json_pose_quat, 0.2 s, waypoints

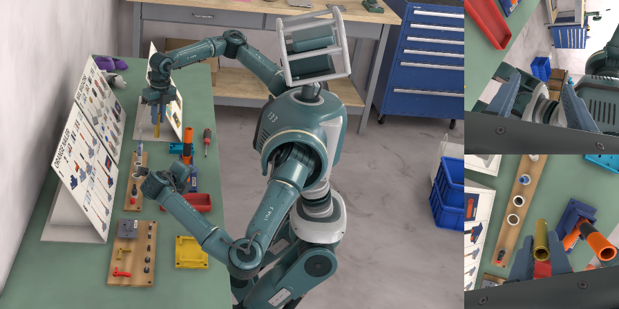R 503 -201 1013, 0 -1 -100, -71 -71 0, 19. L 336 173 1028, -32 -87 -36, -39 -23 89, 55. Base. Camera 168 1683 1961, 3 -87 -48, -99 -9 11
{"right": {"position": [0.503, -0.201, 1.013], "rotation": [0.002, 0.923, -0.384, 0.003], "gripper": 0.019}, "left": {"position": [0.336, 0.173, 1.028], "rotation": [0.563, 0.784, -0.261, -0.016], "gripper": 0.055}, "base": [0.000, 0.000, 0.000]}

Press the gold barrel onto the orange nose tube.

{"right": {"position": [0.469, -0.209, 1.050], "rotation": [0.003, 0.923, -0.384, 0.001], "gripper": 0.000}}
